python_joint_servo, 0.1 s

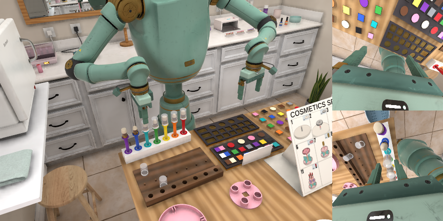R joints -11 50 -7 132 91 -126 0, 261 -330 184, 0 0 -100, -98 18 0, 36. L joints 52 39 -75 108 92 -107 100, 377 162 171, -1 0 -100, 0 -100 0, 110. Torso joints 482. Base. Camera 951 -650 713, -71 44 -55, 56 83 -6
right.servo_j([-0.195, 0.873, -0.117, 2.305, 1.582, -2.193, 0.004])
right.gripper.move(0.036)
left.servo_j([0.912, 0.678, -1.312, 1.891, 1.614, -1.874, 1.746])
left.gripper.move(0.110)
torso.move(0.482)
base.move(0.000, 0.000, 0.000)

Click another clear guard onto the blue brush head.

right.servo_j([-0.086, 0.925, -0.140, 2.288, 1.714, -2.251, 0.069])
left.servo_j([0.911, 0.676, -1.312, 1.886, 1.612, -1.873, 1.743])
